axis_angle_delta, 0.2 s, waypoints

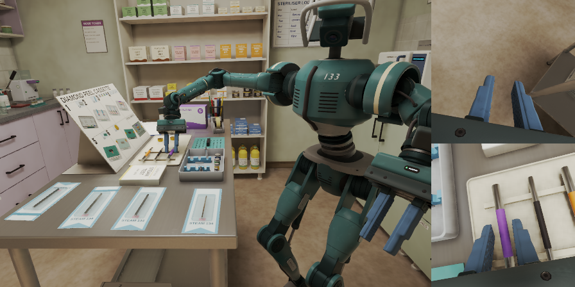R 530 -318 29, 31 48 -82, 83 -56 -1, 25. L 516 436 110, 64 -3 -77, -6 -100 -1, 24. Base. Camera 875 575 367, -50 -81 -32, -85 53 -3

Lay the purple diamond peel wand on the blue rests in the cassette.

right position: 0.0 0.0 0.0; rotation: 0.21 0.32 -0.92 0.9; gripper: 0.0
left position: 0.0 0.0 -0.1; rotation: 0.95 0.32 0.05 0.6
base: 0.0 0.0 0.0
